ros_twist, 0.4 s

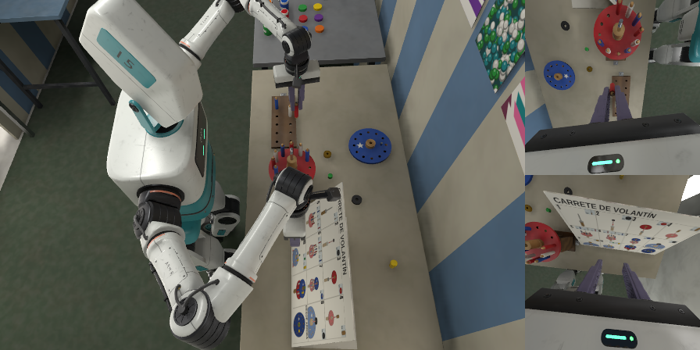R 379 -249 315, 0 0 -100, -8 -100 0, 48. L 419 189 289, -1 1 -100, -100 -8 0, 13. Base. Camera 358 -588 1226, -5 49 -87, 100 -4 -8

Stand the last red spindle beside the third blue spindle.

right_twist: {linear: {x: 0.000, y: 0.000, z: 0.000}, angular: {x: 0.00, y: 0.00, z: 0.00}}
right_gripper: {position: 0.048}
left_twist: {linear: {x: 0.051, y: -0.220, z: 0.037}, angular: {x: -0.01, y: 0.00, z: -0.23}}
left_gripper: {position: 0.008}
cmd_vel: {linear: {x: 0.000, y: 0.000}, angular: {z: 0.000}}
